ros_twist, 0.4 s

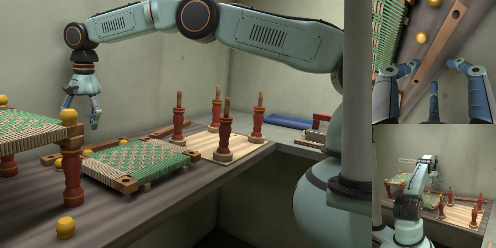R 603 316 95, 1 -1 -100, 99 13 1, 60, tips 0 -38 146, 33 19 147, -33 19 147. Base. Camera -198 674 322, 69 -68 -25, -69 -72 5

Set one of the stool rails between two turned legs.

twist: {linear: {x: -0.002, y: 0.001, z: -0.120}, angular: {x: 0.01, y: 0.01, z: 0.00}}
gripper: {position: 0.060}
thumb: {thumb_x: 0.000, thumb_y: 0.000, thumb_z: 0.000}
index: {index_x: 0.000, index_y: 0.000, index_z: 0.000}
middle: {middle_x: 0.000, middle_y: 0.000, middle_z: 0.000}
cmd_vel: {linear: {x: 0.000, y: 0.000}, angular: {z: 0.000}}
